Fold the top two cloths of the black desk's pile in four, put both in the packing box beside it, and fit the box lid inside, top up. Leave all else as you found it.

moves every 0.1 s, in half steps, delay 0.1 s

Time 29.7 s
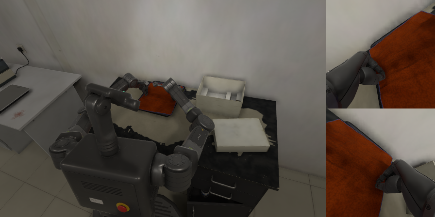C544 R496704483496600503535499594000t515540626i517551626m506544574r490540566l479539559e528673390 L447705501506600500465502406000t515458624i517449625m506456572r490460564l479461558e379667423

Rt502512495i502489496m500500497r500500498l501500498 L501496497t502488496m500500497l500500498
R499492498t501504498i501497499m500500498 L501490497t502496498i501504498m500500499r500500499l500500499
R499486498t501487500i499515501m500500501r499500500l500500501 L501482497t501514500i499486501m500500503r500500502l500500502
R499476498t501476500i498524501m500500503r500500502 L501476497t501524500i498473500m500500505r500500504l500500503
R501472497t500473500i498527500 L499472498t501527500i499476500m500500505r500500504
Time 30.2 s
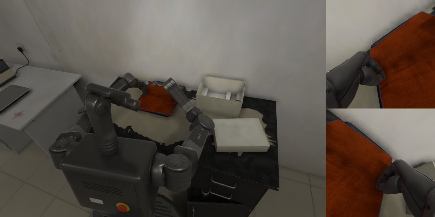C544 R496703483496600503535499594000t515539625i517553626m506544572r490540564l479539558e528672390 L447703501506600500465502406000t515460624i517447625m506456570r490460562l479460556e379667423

R501472497i499519499r500500501l500500501 L499470498t500519500i499481499m500500502l500500502
R501474497 L499472498m500500501
R499480498 L501480497r500500501l500500501
L501488497
hold
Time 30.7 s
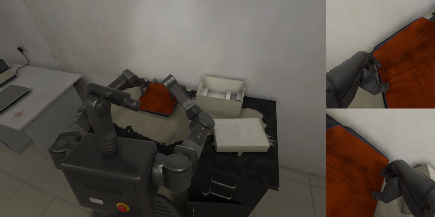C544 R496698483496600503535499594034t514513625i515580625m506544574r490540566l478539559e528670391 L447698501506600500465502406034t515487624i515419625m506456574r490460566l479460559e379664424

hold
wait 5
R501512497t501506500i500495500 L499512498t500494500i500505500
R501524497 L499528498
R501534497t500506500i500495500 L499538498t500494500i500505500
R500530500t500505500i500495500 L501534497t500496500i500505500
